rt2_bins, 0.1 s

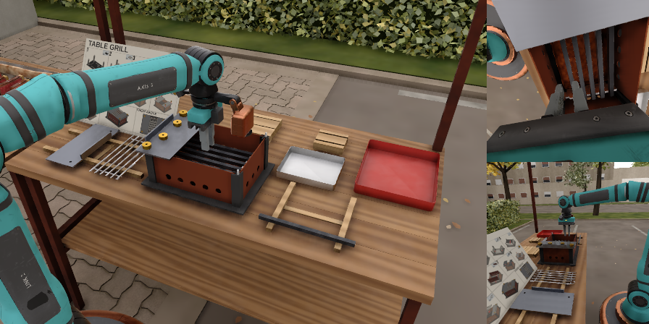R 575 -22 162, 0 -1 -100, 96 27 0, 17. Base. Camera -106 -711 796, 62 52 -59, 64 -77 0

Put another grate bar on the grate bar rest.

0 128 130 122 128 128 128 214 128 128 128
